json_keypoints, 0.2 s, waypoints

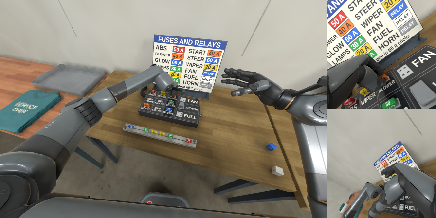R 470 -195 339, 8 99 -10, 100 -8 -5, 96, tips 17 -13 122, 29 106 123, 6 107 125, -18 107 121. L 693 -14 66, 10 -6 -99, -98 19 -11, 2, tips 16 -38 123, 24 -56 125, 6 -56 124, -14 -43 56. Base. Camera 127 6 582, 65 5 -76, 8 -100 0
{"right": {"points": [460.9, -314.3, 351.3, 412.3, -190.5, 342.1, 527.8, -200.0, 336.1], "thumb": [16.8, -12.7, 121.9], "index": [29.1, 106.0, 123.5], "middle": [5.6, 107.0, 124.6], "ring": [-18.0, 106.8, 121.1]}, "left": {"points": [681.2, -7.0, 185.6, 682.1, -11.6, 65.2, 703.6, -15.8, 67.5], "thumb": [16.0, -37.7, 122.6], "index": [24.3, -56.2, 125.1], "middle": [5.6, -56.4, 123.7], "ring": [-13.6, -42.9, 55.9]}, "base": [0.0, 0.0, 0.000]}

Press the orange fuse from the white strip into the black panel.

{"right": {"points": [460.9, -314.1, 351.4, 412.4, -190.3, 342.1, 527.8, -199.8, 336.2]}, "left": {"points": [681.1, -6.8, 183.9, 683.2, -11.8, 63.6, 702.7, -15.6, 65.8], "thumb": [17.5, -47.8, 118.6], "index": [23.8, -49.7, 123.1], "middle": [5.6, -51.4, 121.7], "ring": [-13.4, -42.5, 56.3]}}
